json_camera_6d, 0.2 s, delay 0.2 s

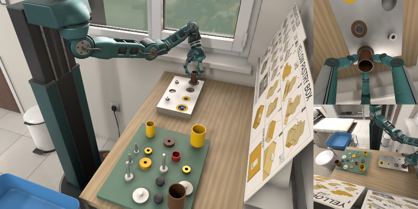R 214 -176 1375, 1 79 61, -44 -55 71, 42, tips 0 -29 152, 25 14 152, -25 15 153. Base. Camera 810, -1 -79 -61
{"arm": {"position": [0.214, -0.176, 1.375], "rotation": [-0.899, 0.274, -0.343, -0.439, -0.547, 0.713], "gripper": 0.042, "thumb": [0.000, -0.029, 0.152], "index": [0.025, 0.014, 0.152], "middle": [-0.025, 0.015, 0.153]}, "base": [0.000, 0.000, 0.000]}

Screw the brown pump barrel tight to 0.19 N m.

{"arm": {"position": [0.214, -0.176, 1.374], "rotation": [-0.350, 0.575, -0.739, -0.937, -0.211, 0.279], "gripper": 0.046, "thumb": [0.000, -0.031, 0.152], "index": [0.027, 0.015, 0.153], "middle": [-0.027, 0.015, 0.153]}, "base": [0.000, 0.000, 0.000]}
